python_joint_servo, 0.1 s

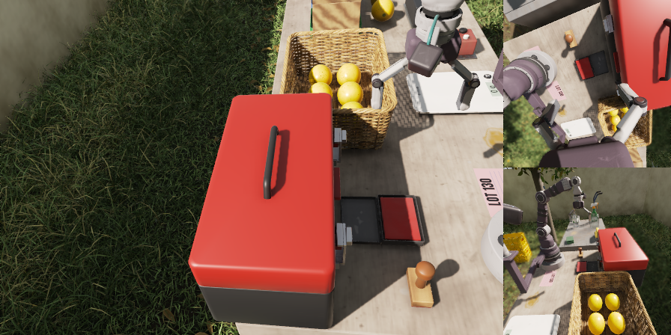R joints 8 9 0 71 -2 100 -92, 235 -29 304, 1 -1 -100, 100 -5 1, 92. Camera 356 408 636, 18 -69 -70, -98 -13 -13
arm.servo_j([0.133, 0.158, 0.008, 1.233, -0.043, 1.743, -1.603])
arm.gripper.move(0.092)

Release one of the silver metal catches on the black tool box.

arm.servo_j([0.153, 0.173, -0.014, 1.274, -0.036, 1.663, -1.590])
